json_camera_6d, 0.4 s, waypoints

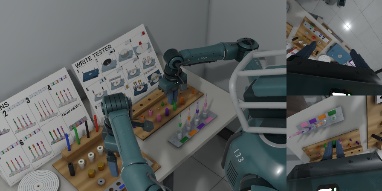R 118 18 1646, 3 74 67, -79 43 -43, 12. L -65 181 1194, 4 74 67, -27 65 -71, 110. Base. Camera 2134, -4 -74 -67
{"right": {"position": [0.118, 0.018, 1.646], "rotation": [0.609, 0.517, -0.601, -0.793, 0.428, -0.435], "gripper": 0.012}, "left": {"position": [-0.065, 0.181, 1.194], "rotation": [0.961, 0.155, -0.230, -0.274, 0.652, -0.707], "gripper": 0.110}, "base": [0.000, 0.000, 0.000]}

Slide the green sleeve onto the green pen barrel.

{"right": {"position": [0.147, 0.047, 1.594], "rotation": [0.696, 0.463, -0.548, -0.717, 0.489, -0.497], "gripper": 0.000}, "left": {"position": [-0.065, 0.181, 1.194], "rotation": [0.961, 0.156, -0.229, -0.274, 0.652, -0.707], "gripper": 0.110}, "base": [0.000, 0.000, 0.000]}
